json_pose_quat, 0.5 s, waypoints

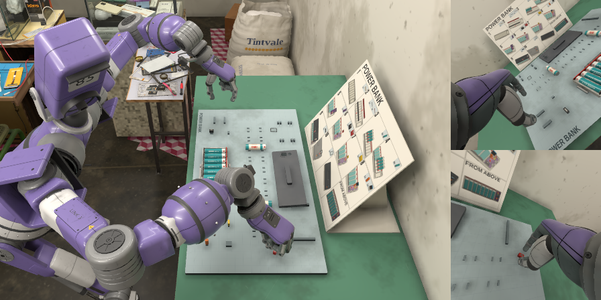R 621 -261 36, 0 0 -100, 90 -43 0, 7, tips 15 31 125, 15 62 126, 6 44 74, -10 40 66. L 489 252 113, 0 0 -100, -98 18 0, 32, tips 15 -14 124, 15 -80 125, 6 -43 74, -10 -40 66. Base. Camera 509 -857 911, -1 73 -68, 100 0 -1
{"right": {"position": [0.621, -0.261, 0.036], "rotation": [0.003, 0.846, 0.533, 0.000], "gripper": 0.007, "thumb": [0.015, 0.031, 0.125], "index": [0.015, 0.062, 0.126], "middle": [0.006, 0.044, 0.074], "ring": [-0.010, 0.040, 0.066]}, "left": {"position": [0.489, 0.252, 0.113], "rotation": [0.001, 0.641, -0.768, 0.001], "gripper": 0.032, "thumb": [0.015, -0.014, 0.124], "index": [0.015, -0.080, 0.125], "middle": [0.006, -0.043, 0.074], "ring": [-0.010, -0.040, 0.066]}, "base": [0.000, 0.000, 0.000]}

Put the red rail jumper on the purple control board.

{"right": {"position": [0.621, -0.261, 0.026], "gripper": 0.000, "thumb": [0.015, 0.038, 0.125], "index": [0.017, 0.055, 0.126], "ring": [-0.010, 0.040, 0.067]}, "left": {"thumb": [0.015, -0.014, 0.125], "index": [0.015, -0.079, 0.125], "middle": [0.006, -0.043, 0.073]}}
